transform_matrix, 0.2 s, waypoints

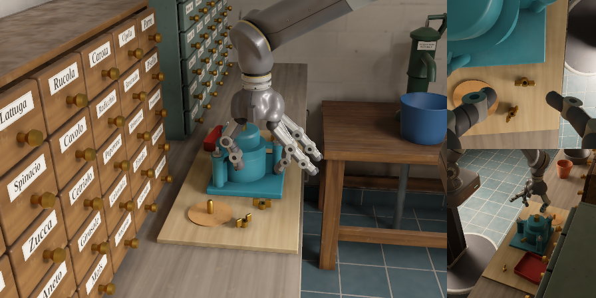R 556 73 958, -4 0 -100, -100 3 4, 66, tips 0 -45 176, 30 123 158, 0 43 178, -30 120 162. Camera 394 1028 1453, 22 -88 -43, -97 -24 -2
matrix: -0.029 -0.999 -0.036 0.556 -1.000 0.028 0.003 0.073 -0.002 0.036 -0.999 0.958; gripper: 0.066; thumb: 0.000 -0.045 0.176; index: 0.030 0.123 0.158; middle: 0.000 0.043 0.178; ring: -0.030 0.120 0.162

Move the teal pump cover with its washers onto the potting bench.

matrix: -0.055 -0.998 -0.036 0.572 -0.999 0.055 0.004 0.044 -0.002 0.036 -0.999 1.000; thumb: 0.000 -0.046 0.176; index: 0.030 0.124 0.158; middle: 0.000 0.044 0.178; ring: -0.030 0.124 0.157
